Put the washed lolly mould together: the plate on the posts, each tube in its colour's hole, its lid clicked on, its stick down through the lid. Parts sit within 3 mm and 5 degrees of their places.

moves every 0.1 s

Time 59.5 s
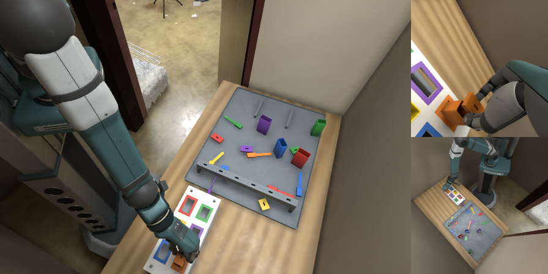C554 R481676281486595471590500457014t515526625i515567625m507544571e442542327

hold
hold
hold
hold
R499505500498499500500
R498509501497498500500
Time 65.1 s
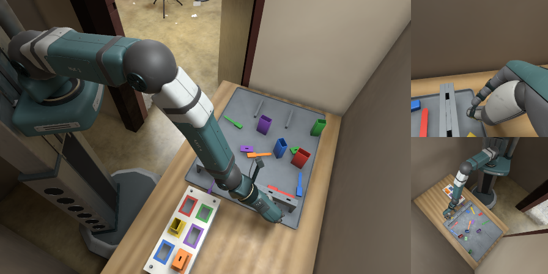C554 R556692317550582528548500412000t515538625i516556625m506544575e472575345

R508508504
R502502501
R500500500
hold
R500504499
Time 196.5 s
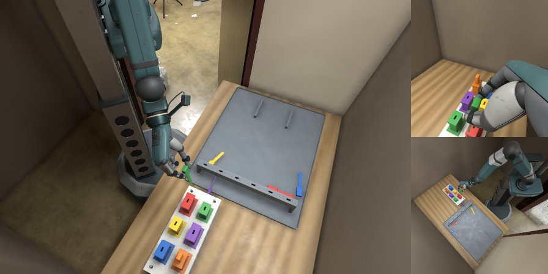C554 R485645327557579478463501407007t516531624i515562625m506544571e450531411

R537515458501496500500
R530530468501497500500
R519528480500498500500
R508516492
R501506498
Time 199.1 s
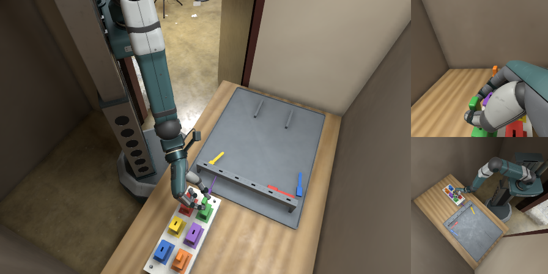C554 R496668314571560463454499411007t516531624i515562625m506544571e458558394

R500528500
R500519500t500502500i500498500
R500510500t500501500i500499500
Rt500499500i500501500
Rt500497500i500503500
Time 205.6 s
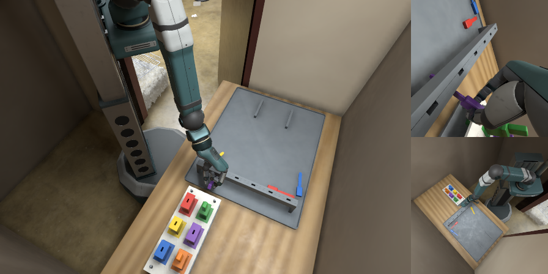C554 R502687338478586454590500456002t515534624i516558626m507544571e471558400

R505478513495494502500
R507481517497494502500
R509486521498495501500t501504499
R509489520500496500500
R505484511500498500500
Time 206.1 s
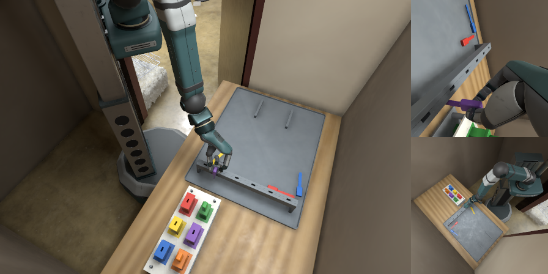C554 R506678347481583448594500465001t515535624i516558626m507544571e473549406

R500474498
R496458485499501501500
R494445473497501502500
R490443459495502502500
R486449445495504502500
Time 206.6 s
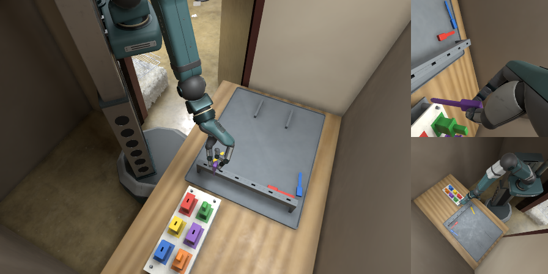C554 R504656337478580444593500464001t516535624i516558626m507544571e465536412

R484460433495505502500
R482474427494504503500
R482497429494504503500t500502500i501496499
R483518436495504502500
R488532457496502502500
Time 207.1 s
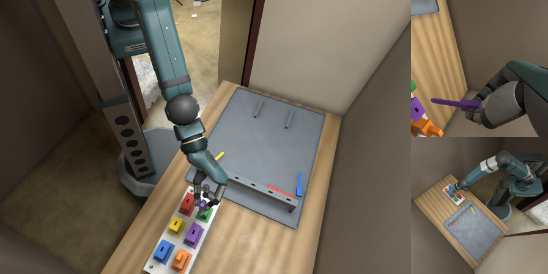C554 R495647302470574440590501457002t516534625i516558626m507544571e459544402

R494534479
R499522495
R500509500
hold
hold
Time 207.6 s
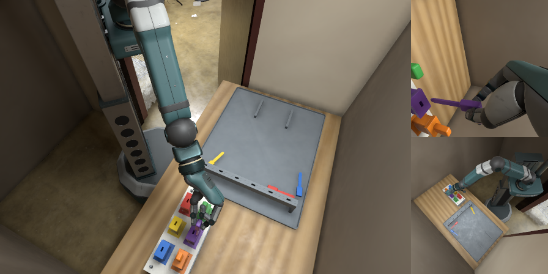C554 R493656296469572438590501456002t515534625i516557626m507544571e460553397

R494504504499502497500
R489506506499504495500
R489506505499504496500
R493506502
R497507501
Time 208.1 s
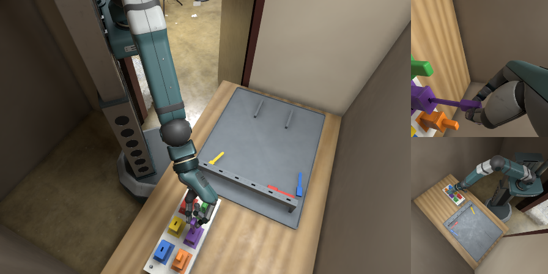C554 R490659298470573439588496452002t515534625i516557626m507544571e459553396

R499506500
hold
hold
hold
R500508499499500500500
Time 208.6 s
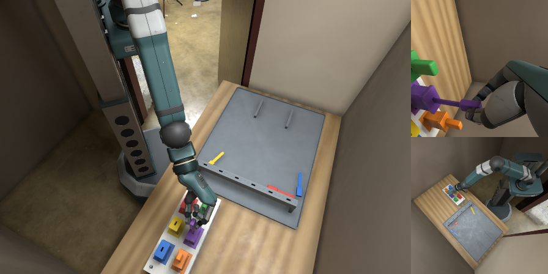C554 R489660298470573439588496452002t515534625i516557626m507544571e459554396

R499517499498499501500
R499526499
R500529500
R500526501
R500517501i500498499
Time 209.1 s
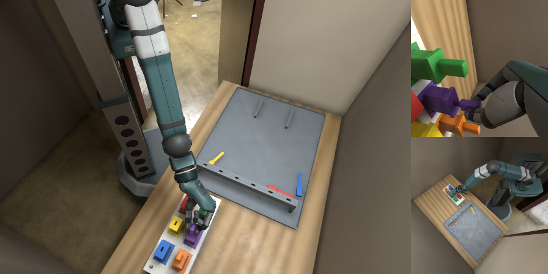C554 R489672297469572437588496453002t515534625i516557626m507544571e460563392

R500508500t500501500i500499500
R500502500t500499500i500501500
Rt500497500i500503500
Rt500494500i500505500
Ri499506500m500500502
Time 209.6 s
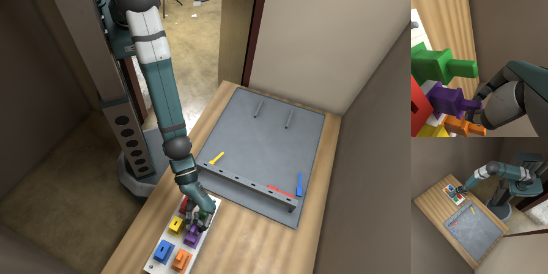C554 R489674297469571437588496453006t515531625i516560626m507544571e460565392

Rt500498500
Rm500500502
Rm500500502
hold
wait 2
R502487501t500496500i500505500
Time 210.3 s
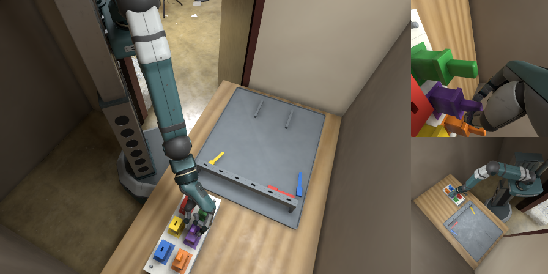C554 R489674298469571437588496453010t515529625i515565626m507544574e460565392

R507475503500499500500
R519475509500497500500
R531485515500495500500
R539493517500493500500
R541497519501493500500
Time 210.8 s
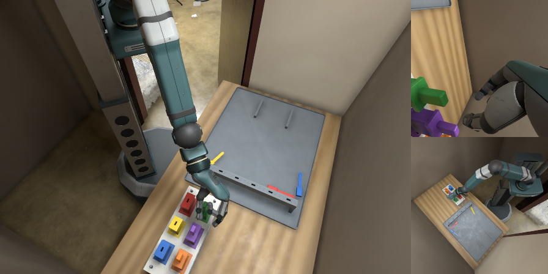C554 R501665302474571435591496459017t515525625i515570626m507544574e465558396

R541499519503494499500
R543499519506495498500
R550499521510497497500
R557498524513498496500
R565498528517500496500
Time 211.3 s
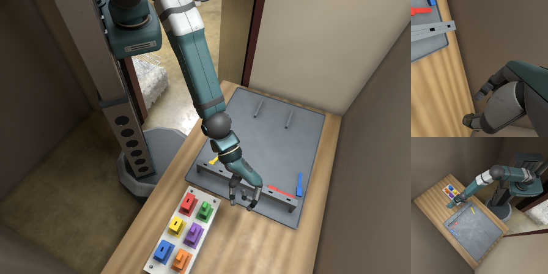C554 R526665313482580443594497465017t515525625i515570626m507544574e474558401

R572498530519502495500
R575499531518503495500
R574500532515503495500
R572501532509499497500
R568502531504494498500
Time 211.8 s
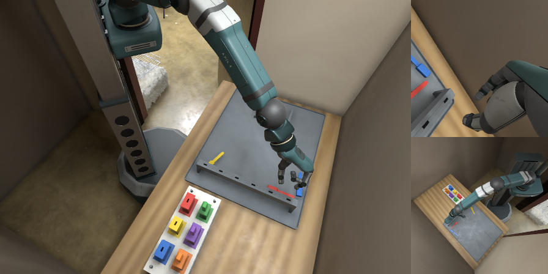C554 R563665329487594469593500462017t515525625i515570626m507544574e489570408

R555505526501493499500
R539506520500494500500
R521504511
R508501504499499499500
hold
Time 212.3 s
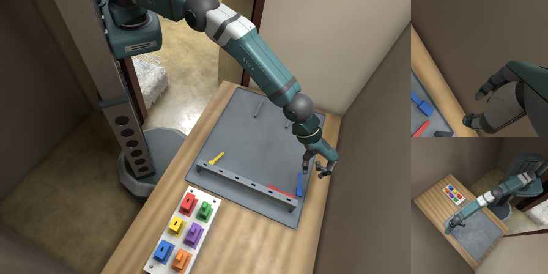C554 R581667336490594469595500470017t515525625i515570626m507544574e496582412

hold
hold
R500504500e500504500
R500511500e500511500
R500519500e500518500
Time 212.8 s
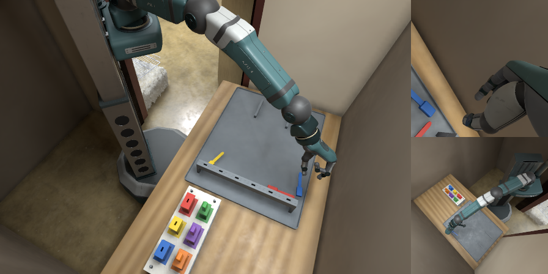C554 R581670337490594468595500470017t515525625i515570626m507544574e496584412

R500524500e500523500
R500524500e500524500
R500523500e500523500
R500521500e500521500
R500519500e500519500
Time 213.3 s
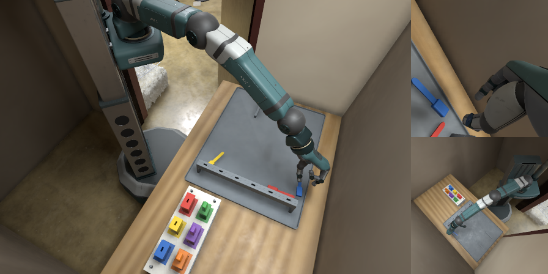C554 R581683336490594468595500470017t515525625i515570626m507544574e496596412

R500518500e500518500
R500516500e500517500
R500518501e500518500
R500519501e500519500
R500519500e499519501
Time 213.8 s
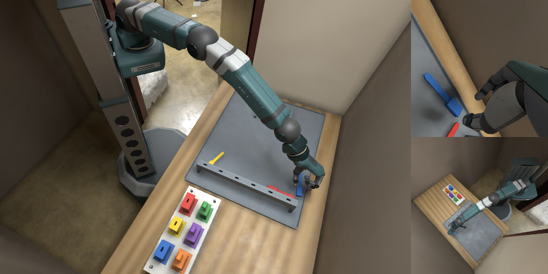C554 R581692337490594468595500470017t515525625i515570626m507544574e496606412

R500514500e499515500
hold
R500500500
hold
hold
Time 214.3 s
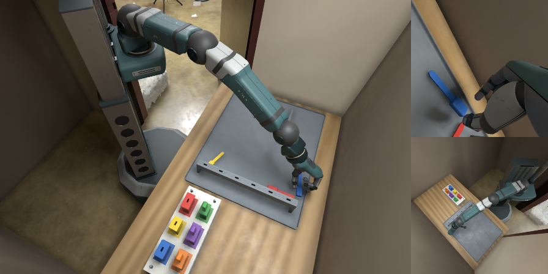C554 R581695337490594468595500470017t515525625i515570626m507544574e496609412

hold
R500506503
R501511506500499500500
R501513506
R500511504
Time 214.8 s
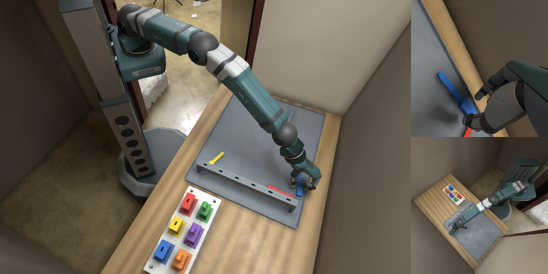C554 R581699338490594468596500471017t515525625i515570626m507544574e497611412

R500509502
R500507501
R497505502
R493502502
R491500502
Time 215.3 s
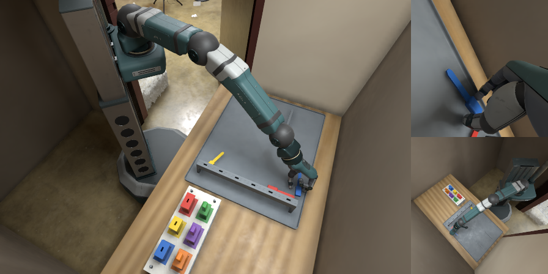C554 R579702339490594468596500471017t515525625i515569626m507544574e497610412

R492500502
R495500502
R498501501
hold
hold
R502500496502502500500
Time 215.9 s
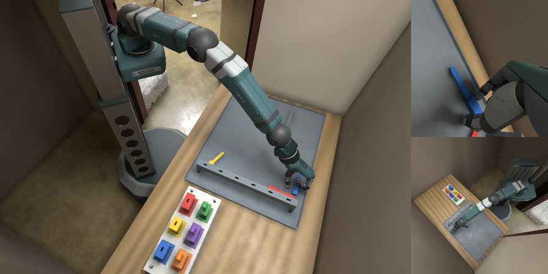C554 R578702340490594468596500471017t515525625i515570626m507544574e496608412

R503501492504505499500
R500503490505507498500
R498503490505508498500
R497502494
R499502497501502499500
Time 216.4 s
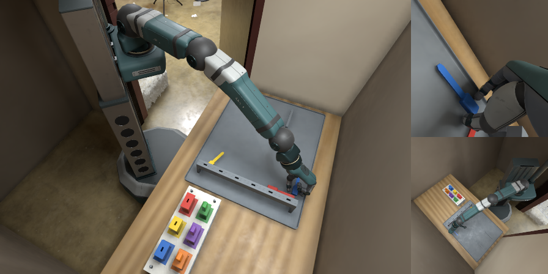C554 R578702336490597476592500461017t516525625i515569626m507544574e496614411

Rt499499499
Rt499507500i500494500
R499502500500500500500t499506500
Ri500493500
R500502500t500506499i501492499
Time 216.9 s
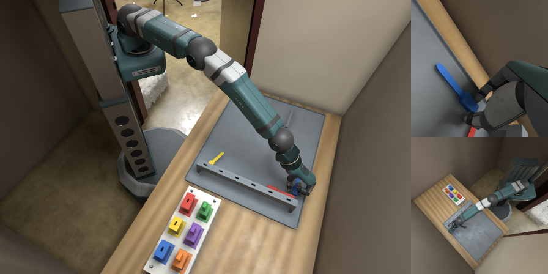C554 R577702336490597476592500460011t516528625i515564626m507544574e496614411

Rt500506499i501493499
Rt499504500i500495500
Rt500504499i500497499m500500499
Rm500500498
Rm500500497
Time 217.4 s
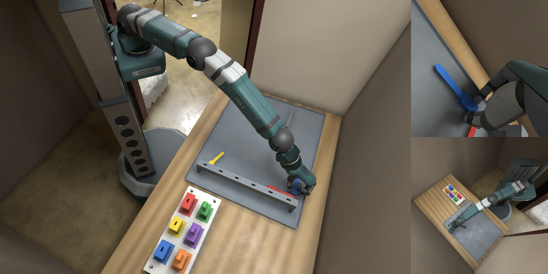C554 R577702336490597476592500460009t515528625i516560626m507544573e496614411

Ri500498499
hold
hold
R499502502505506498500
R498502505510514495500
R497501509515523490500
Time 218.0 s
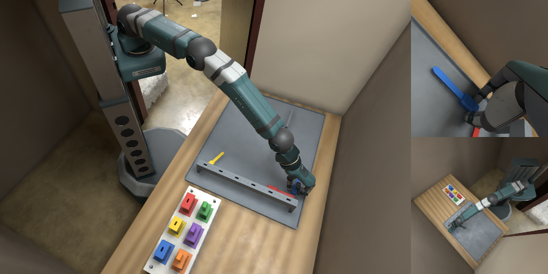C554 R577702337492599487586500448008t514530624i515561625m507544571e495614410

R495502513519530486500
R494502515520534483500
R493502516518533481500
R493502514513527483500
R495500510509519487500
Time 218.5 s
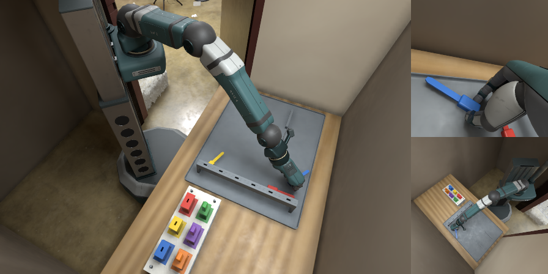C554 R575702345523596512547500412007t515531624i515562626m507544571e494602411

R497488506505510493500
R497471503
R489450501500501499500
R477440502500502500500
R459443503500504500500
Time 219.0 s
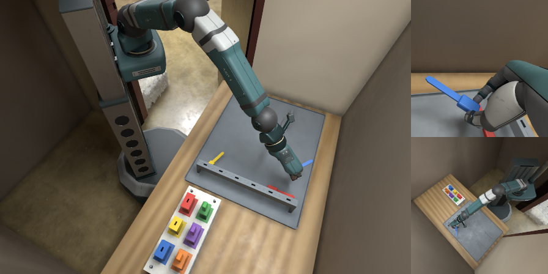C554 R569681347529595512540500408007t515530624i515561625m507544571e489584414

R442453503500505501500
R430466501499505503500
R424478498499504505500
R422488494498502509500
R422494490497499511500
